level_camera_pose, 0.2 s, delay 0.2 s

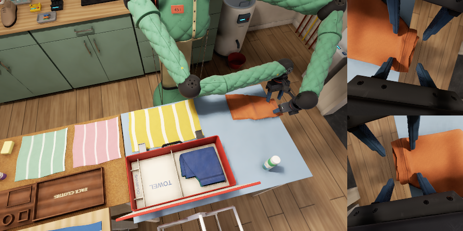R 558 984 651, 7 95 -30, -97 -1 -23, 60. L 579 984 571, -7 95 30, 97 0 22, 62. Base. Camera 1836, -3 87 49, 100 3 0
R640746413507595470403499477060 L645746393493595530597500522062 B500500500

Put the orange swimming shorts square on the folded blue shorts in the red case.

R638738413 L646739393
